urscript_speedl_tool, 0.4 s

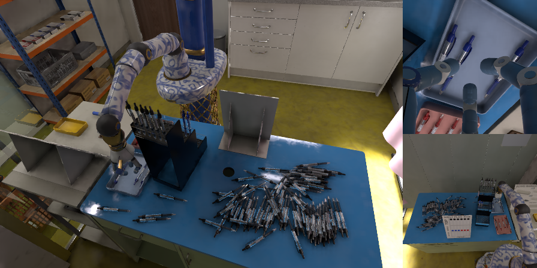R -345 772 538, -1 100 0, -93 0 36, 29, tips 0 -22 147, 20 11 146, -19 11 146. Base. Camera 858, -5 73 68, 100 7 0

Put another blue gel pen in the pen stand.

speedl(in_tool([0.008, -0.012, 0.042, 0.00, 0.00, 0.00]), a=5)
rq_move(204)
set_thumb([0.000, 0.000, 0.000])
set_index([0.000, 0.000, 0.000])
set_middle([0.000, 0.000, 0.000])
set_base([0.000, 0.000, 0.000])
